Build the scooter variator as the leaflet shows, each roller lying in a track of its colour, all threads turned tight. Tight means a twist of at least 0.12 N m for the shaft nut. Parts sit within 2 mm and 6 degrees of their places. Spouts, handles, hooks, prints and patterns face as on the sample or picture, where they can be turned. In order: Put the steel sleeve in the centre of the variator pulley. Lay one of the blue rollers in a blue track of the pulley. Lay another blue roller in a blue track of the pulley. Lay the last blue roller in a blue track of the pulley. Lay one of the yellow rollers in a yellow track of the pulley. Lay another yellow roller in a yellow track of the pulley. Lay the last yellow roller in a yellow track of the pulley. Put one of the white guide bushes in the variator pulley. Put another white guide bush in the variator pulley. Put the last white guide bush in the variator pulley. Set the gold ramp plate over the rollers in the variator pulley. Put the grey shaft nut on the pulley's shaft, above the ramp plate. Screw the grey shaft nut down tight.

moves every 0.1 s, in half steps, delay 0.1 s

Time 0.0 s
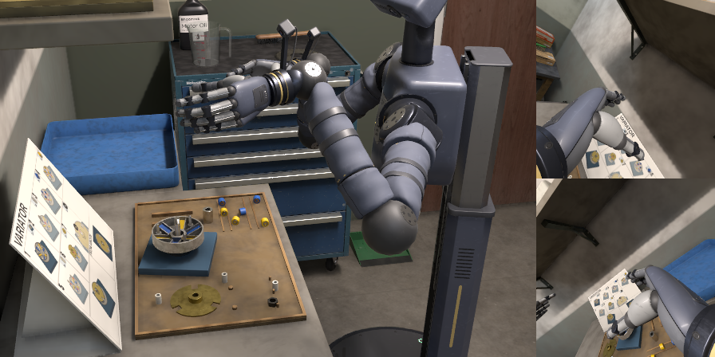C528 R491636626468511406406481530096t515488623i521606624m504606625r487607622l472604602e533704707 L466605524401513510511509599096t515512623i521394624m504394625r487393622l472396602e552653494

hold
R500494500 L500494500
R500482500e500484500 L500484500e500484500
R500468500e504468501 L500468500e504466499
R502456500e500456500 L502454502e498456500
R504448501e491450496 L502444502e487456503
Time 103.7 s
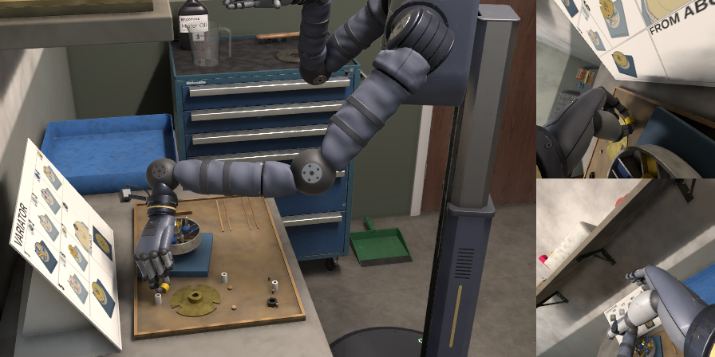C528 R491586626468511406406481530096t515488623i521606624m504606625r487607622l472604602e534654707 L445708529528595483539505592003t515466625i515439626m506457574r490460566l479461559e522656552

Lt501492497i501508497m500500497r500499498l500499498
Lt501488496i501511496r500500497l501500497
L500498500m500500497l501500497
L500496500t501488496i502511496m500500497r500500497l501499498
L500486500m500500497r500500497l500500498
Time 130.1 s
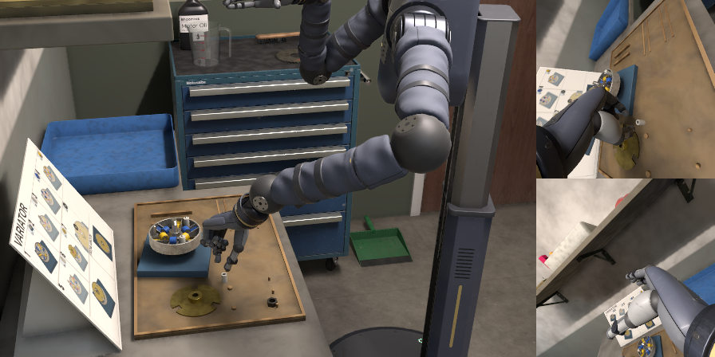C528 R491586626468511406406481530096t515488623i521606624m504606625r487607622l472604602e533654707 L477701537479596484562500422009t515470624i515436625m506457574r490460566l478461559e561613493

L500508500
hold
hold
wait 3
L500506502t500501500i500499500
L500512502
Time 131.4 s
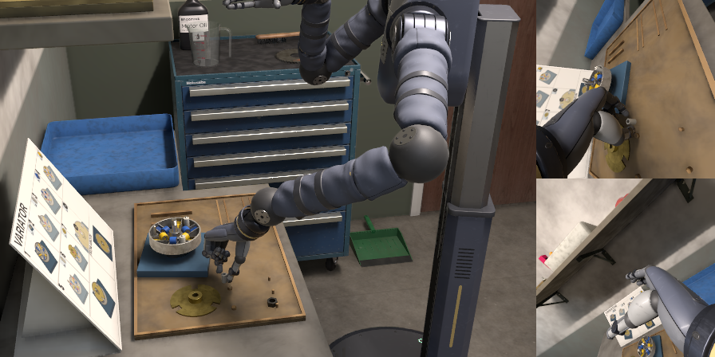C528 R491586626468511406406481530096t515488623i521606624m504606625r487607622l472604602e533654707 L477707537479596484562500421011t515472624i515435625m506456574r490460566l478461559e561619495

hold
hold
Lt500495500i500505500
hold
Lt500495500i500505500
Lt500496500i500505500
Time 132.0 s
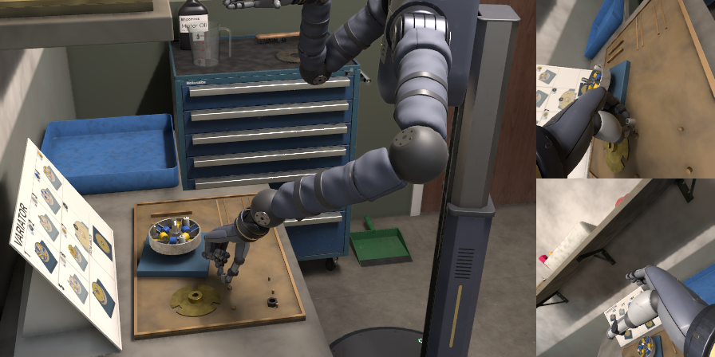C528 R491586626468511406406481530096t515488623i521606624m504606625r487607622l472604602e533654707 L477708537479596484562500421004t515467624i516439625m506456574r490460566l478461559e561619495

Lt500496500i500505500
Lt500498500
Lt501496498i501504498m500500499
Lt501492497i501508497m500500497r500500497l501500498
Lt501491497
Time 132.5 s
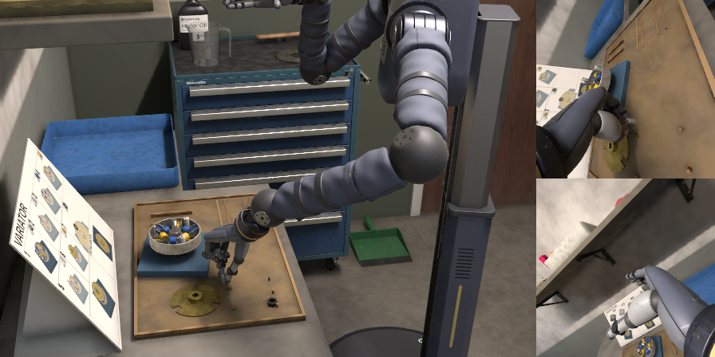C528 R491586626468511406406481530096t515488623i521606624m504606625r487607622l472604602e533654707 L477708537479596484562500421001t515465624i516442625m506456574r490460566l478461559e561619495

L500496500m500500497r500500497l501499497
L500486500t500494498m500500497r500500497
L500472500t500497499i501504498m500500497l500500498
L500456502500502500500i501504499m500500497r500499497l500500498
L495440505500508500500r500499498l500499498
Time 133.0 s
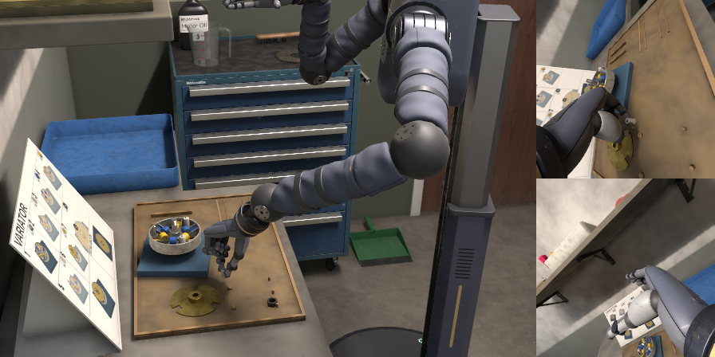C528 R491586626468511406406481530096t515488623i521606624m504606625r487607622l472604602e533654707 L477703537479596484562500421001t515465624i516442625m506456569r490460561l479460555e561616494

L479432512500516500500l500499499
L456432524500524500500
L438442532500530500500
L429458539500534500500
L422468541500536500500
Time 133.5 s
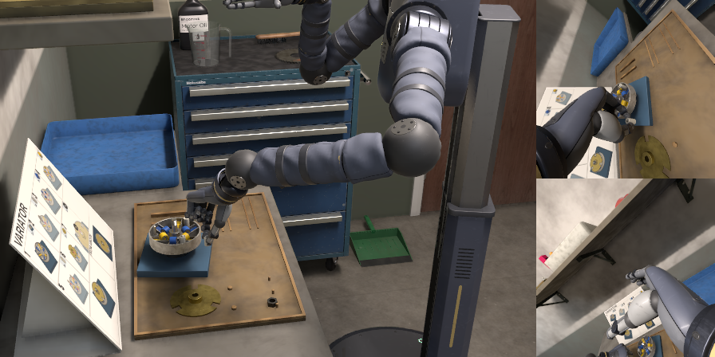C528 R491586626468511406406481530096t515488623i521606624m504606625r487607622l472604602e533654707 L466687542476596488544500410001t515465624i516442626m506456568r490459560l478459554e557616495

L422472543500536500500t500495499i500505498
L424474542500534500500t500494499i500506498m500500499
L429476541498532500500t501493498i501507498m500500498r500499499l500500499
L435486538498526500500t501492498m500500497r500499498l500499498
L445502532500518500500i501508497r500499498
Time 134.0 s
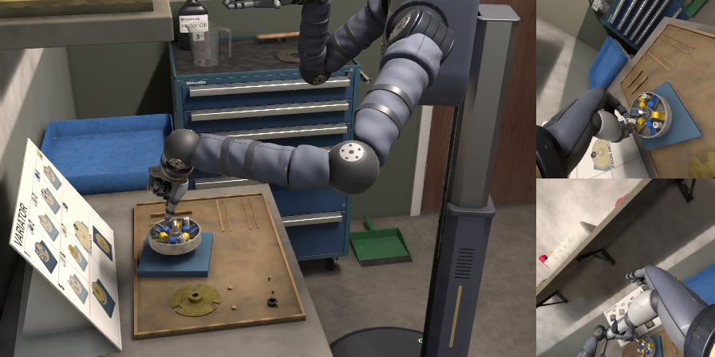C528 R491586626468511406407481530096t515488623i521606624m504606625r487607622l472604602e533654707 L445680554474596496513500401000t515465624i516443625m506456566r490458559l478459554e536632509

L463516521500512502500m500499498r500499498l500499498
L484524509t500495498i501505498
L498522500t500496499i501503499m500500501r500500501l501501501
L502514498m500501502l501501502
L500506498t500497499i500504499m500501503r500501502l501501502
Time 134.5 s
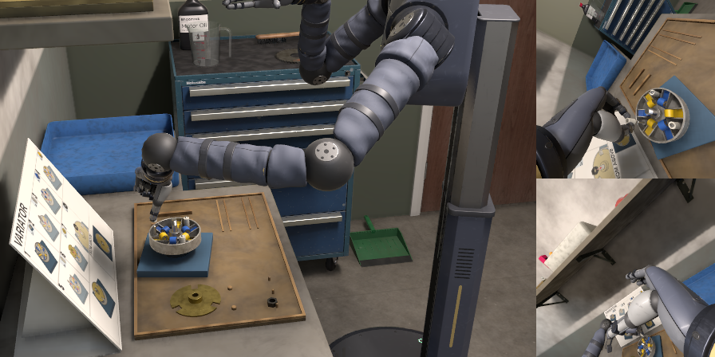C528 R491586626468511406406481530096t515488623i521606624m504606625r487607622l472604602e533654707 L439684558473596498506500400001t515465624i516442625m506455565r490458558l478459552e526635519

Lr500501502l500500502
hold
hold
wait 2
L502502500
L500506502
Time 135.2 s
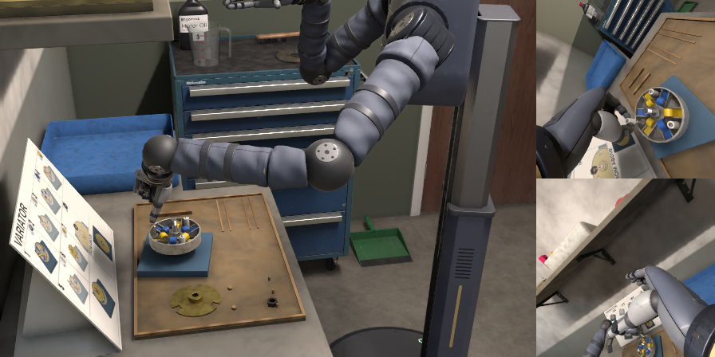C528 R491586626468511406406481530096t515488623i521606624m504606625r487607622l472604602e533654707 L439685558473596498506500400001t515465624i516442625m506456567r490459560l478459555e527636519

L500510502502500498500
L500512500
L500510500502500500500
L500510500504500501500
L502512500504500499500
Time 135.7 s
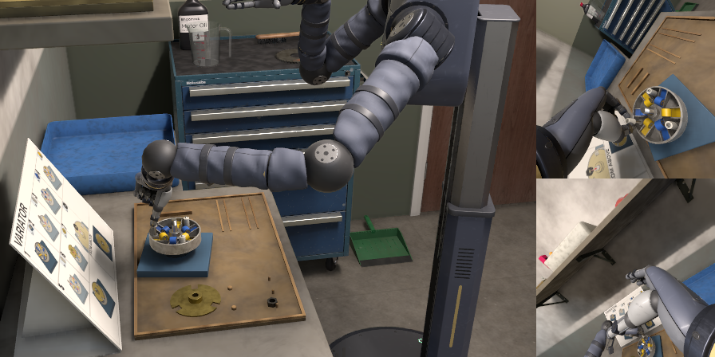C528 R491586626468511406406481530096t515488623i521606624m504606625r487607622l472604602e533654707 L439687558473596499506501400001t515465624i516442625m506456567r490459560l478459555e526637519

L502512500
L500510500502500500500
L500510500
L500510500
L500510500
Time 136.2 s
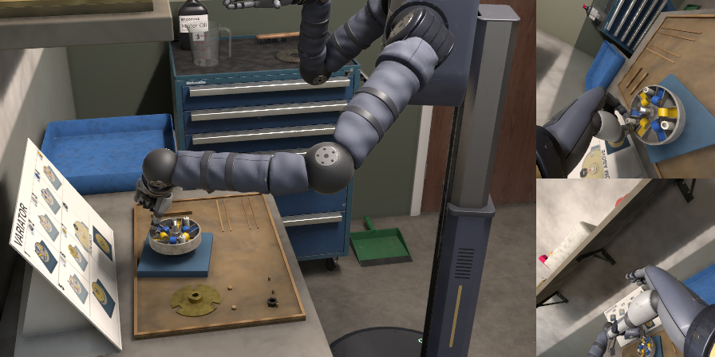C528 R491586626468511406406481530096t515488623i521606624m504606625r487607622l472604602e533654707 L439690558473596502506504400001t515465624i516442625m506456567r490459560l478459555e527638520

L500510500
hold
hold
Lm500500501
Lt500498500i500502500
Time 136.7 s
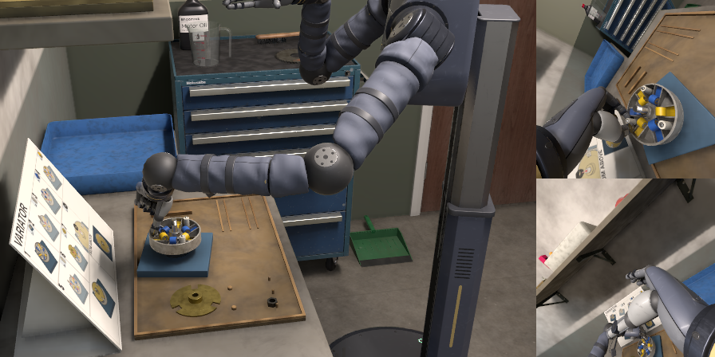C528 R491586626468511406406481530096t515488623i521606624m504606625r487607622l472604602e533654707 L439692558473596502506504400001t515465624i516442625m506456567r490459560l478459555e527639521

Lt500501500i500499500m500500499
Lt500502500i500498500m500500499
Lt500503500i500497500
Lt500504500i499496500
Lt500502500i499496500m500500502r500500502l500500501
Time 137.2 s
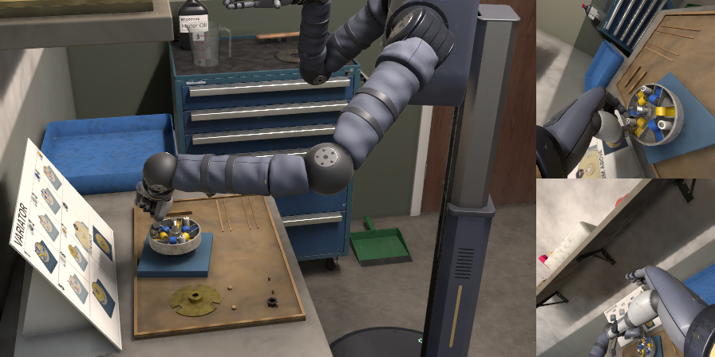C528 R491586626468511406406481530096t515488623i521606624m504606625r487607622l472604602e533654707 L439692558473596502506504400005t515468624i516440626m506456567r490459560l478459555e527639521

Lt500501500r500501503l500500502
Lm500500502r500501504
Lt500501500m500500502r500501503l500500502
L502496500m500500502
L502486500m500500502r500500502l501502503
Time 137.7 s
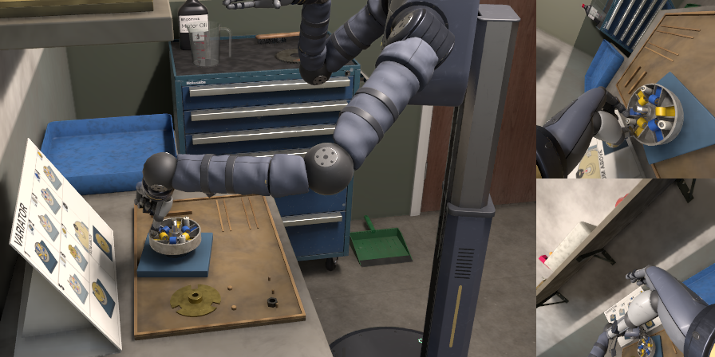C528 R491586626468511406406481530096t515488623i521606624m504606625r487607622l472604602e533654707 L439692558473596502506504400008t515470624i515436626m507456570r490460564l478459557e527639521

L500474500m500500502
L506464493500496500500m500500502l500501501
L514458482500490502500m500500502e521478466
L525470466499482504500
L535492450498472508500m499500502l501500500
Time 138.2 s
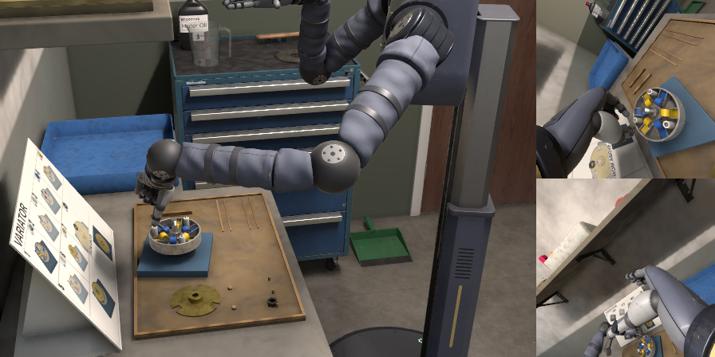C528 R491586626468511406406481530096t515488623i521606624m504606625r487607622l472604602e534654707 L441684555472596500512503401009t515470624i515436626m507456573r490460566l478461559e529636516

L540510443496464509500
L542520443494460509500m500500501
L539524447494458511500
L537524448494456511500
L537524450492456511500
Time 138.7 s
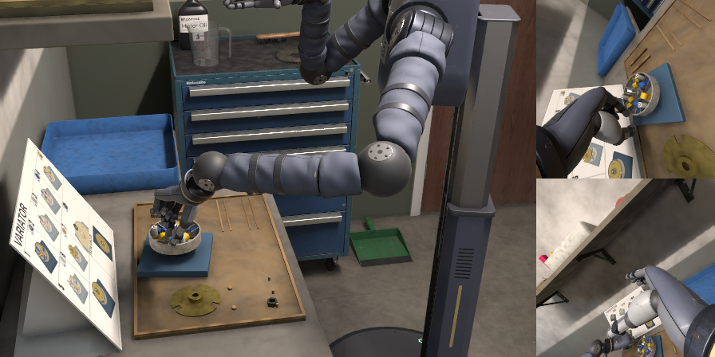C528 R491586626468511406406481530096t515488623i521606624m504606625r487607622l472604602e534654707 L451688539466593484546501411009t515470624i515436626m506456574r490460566l479461559e548629502

L537524450492458509500
L535526450493462507500
L532528451493466507500
L529530459493470505500
L523532466493476503500
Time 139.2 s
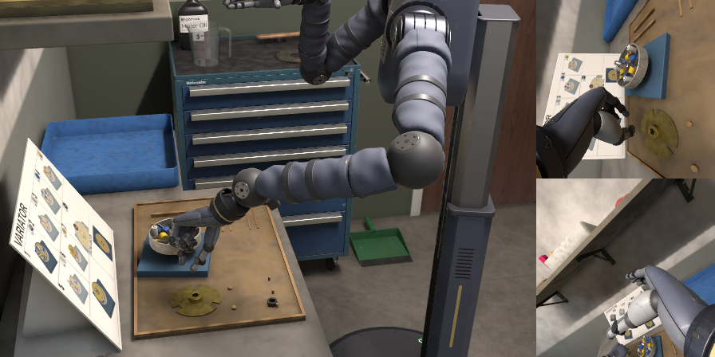C528 R491586626468511406406481530096t515488623i521606624m504606625r487607622l472604602e534654707 L461695525469589466574500433009t515470624i515436626m507456574r490460566l479461559e560622496

L515532477495486503500
L506528489498494502500
L500522498
L498512502
L500506502
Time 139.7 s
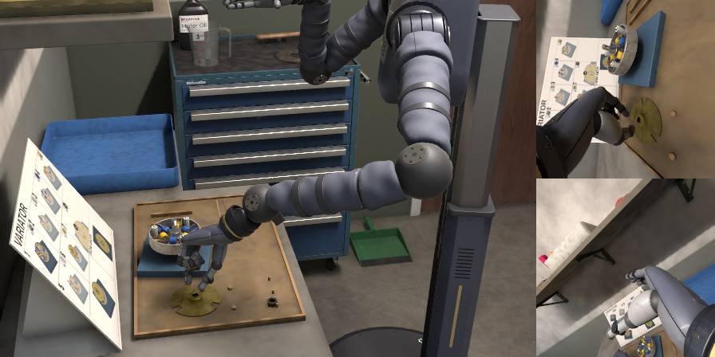C528 R491586626468511406406481530096t515488623i521606624m504606625r487607622l472604602e534654707 L463702521471587461580500440009t515470624i515436626m507456574r490460566l479461559e564628497

hold
hold
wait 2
L500502500t500505500i500495500
L500504500t500511500i500490500
L500510500
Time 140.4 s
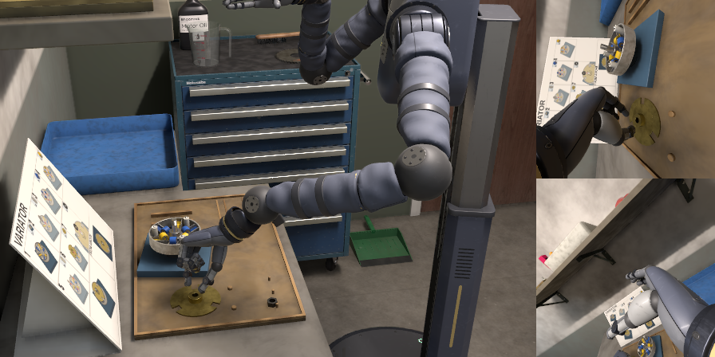C528 R491586626468511406406481530096t515488623i521606624m504606625r487607622l472604602e534654707 L463703521471587461580500440013t515473624i515434626m507456575r490460566l479461559e564628498

L500514500t500506500i500494500
L500516500
L500516500500498500500
L500516500
L500514500
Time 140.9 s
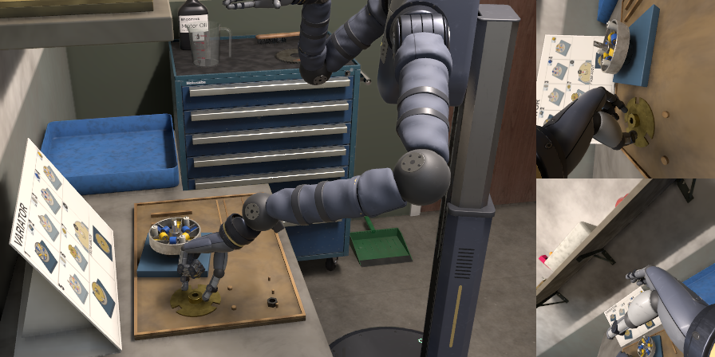C528 R491586626468511406406481530096t515488623i521606624m504606625r487607622l472604602e534654707 L463707521471587460581500441025t515481624i515426626m507456575r490460566l479461559e564631499

L500512500
L500508500
hold
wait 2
Lt500495500i500506500
hold
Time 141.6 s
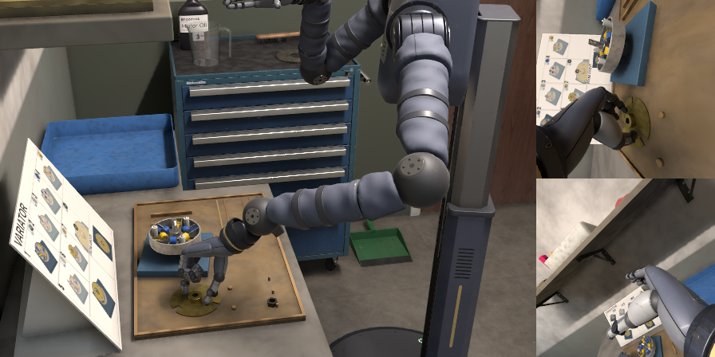C528 R491586626468511406406481530096t515488623i521606624m504606625r487607622l472604602e534654707 L463709521471587460581500441025t515481624i515426626m507456575r490460566l479461559e564633500

Lt500495500i500507500
L500502500500500500500t500496500i500507499
Lt500496500i500507499
Li501506500
Lt501496500i501500500
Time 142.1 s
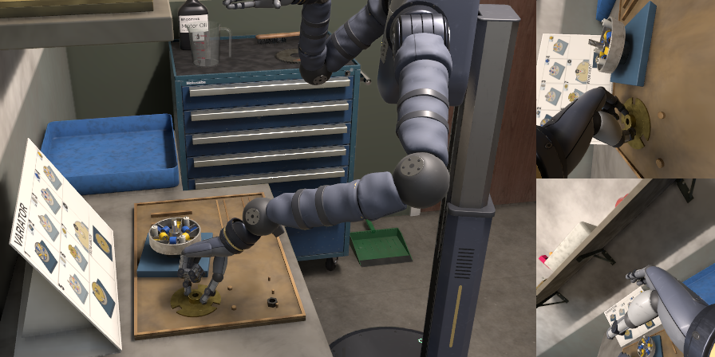C528 R491586626468511406406481530096t515488623i521606624m504606625r487607622l472604602e534654707 L463709521471587461581500441014t514475624i515434625m507456575r490460566l479461559e564634500

Lt501495499i501504499m500500499
L500502498t501487497i502512496m500500497r500500497l500500498
Lt502481494i503520493
L500498500t502480494i503521493m500500497r500500497l501500497
L500494500t502480494i503521493m500500497r500500497
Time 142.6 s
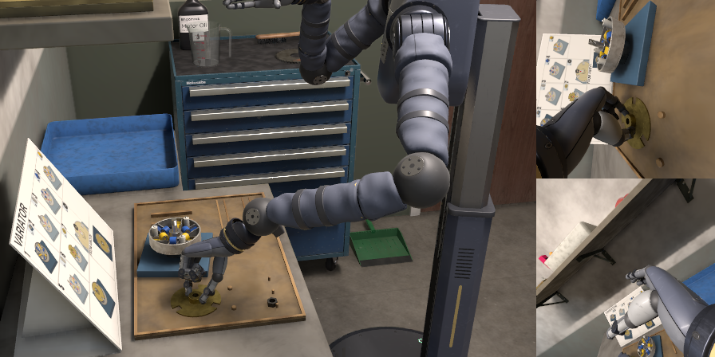C528 R491586626468511406406481530096t515488623i521606624m504606625r487607622l472604602e534654707 L463709521471587461581500441011t515472624i515436625m507456572r490460564l479461558e564633500

L498484500t502483495i503518494m500500497l501500498
L498468500t501489497i502511497m500500497r500500497l500500498
L500452502500504500500t501487496i502513496m500500497r500500497l500500498
L501434506500510500500t500489497i501511497m500500497l500500498
L496424518500518500500t501486496i502513496m500500497r499499497l500499498
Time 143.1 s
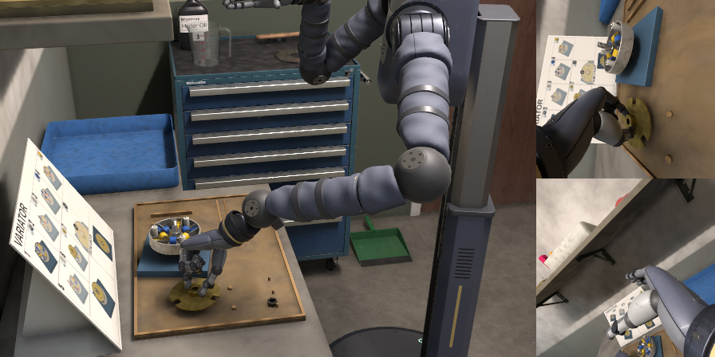C528 R491586626468511406406481530096t515488623i521606624m504606625r487607622l472604602e534654707 L463703521471587461580500440012t515473624i516436625m507456568r491460560l479461554e564628498

L489424534500526500500t501484496i502515496m500500497
L481432553500534500500t501482495i503517494l500499499
L476446567500538500500t501480494i503519493m500499498r500499499l500499499
L475458572500538500500t502479494i504520493
L474464576502540500500i503520493r500498499l500499499
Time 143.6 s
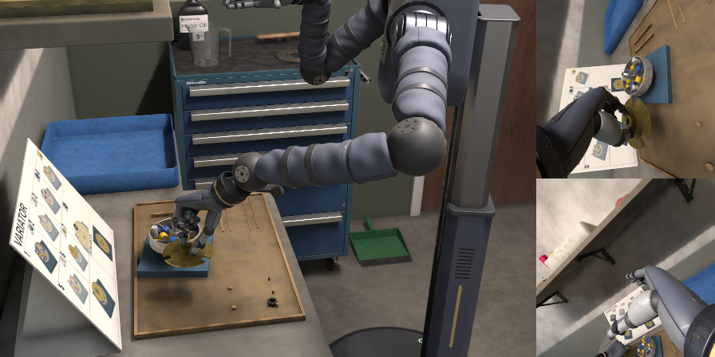C528 R491586626468511406406481530096t515488623i521606624m504606625r487607622l472604602e534654707 L459685532461587469562500421011t515473624i515436625m507456563r490459557l478459552e558615494

L472468576502538500500
L473472574500534500500
L476482569500528500500
L478496559500522500500
L486510540500514500500
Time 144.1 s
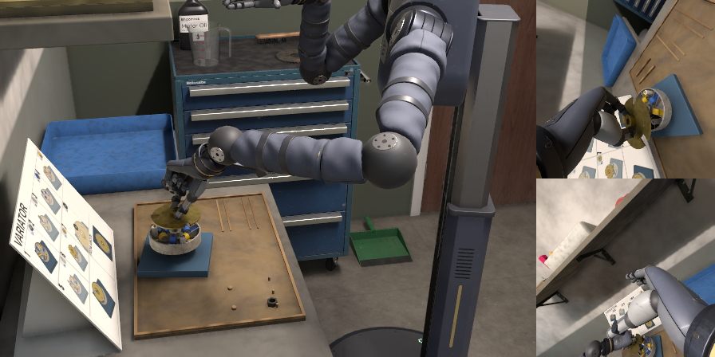C528 R491586626468511406406481530096t515488623i521606624m504606625r487607622l472604602e534654707 L452677553454587484533500405011t515472624i515436625m507455563r490457556l478458551e549625500

L494520517
L500522502
L502514498
L502506500
hold
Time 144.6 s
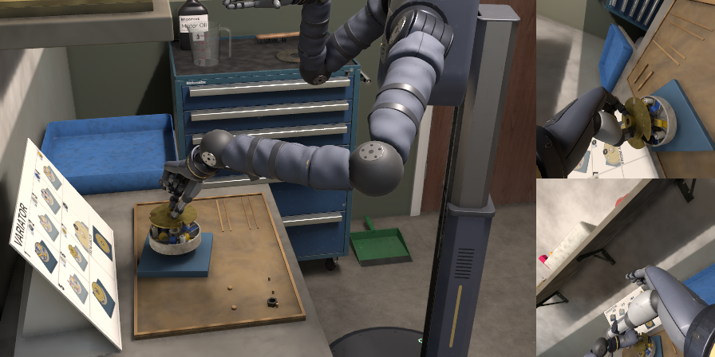C528 R491586626468511406406481530096t515488623i521606624m504606625r487607622l472604602e534654707 L450681558453587487527500404011t515472624i515436625m507455563r490457556l478458551e545630503

hold
hold
hold
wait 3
L500500500
L502504502500502500500
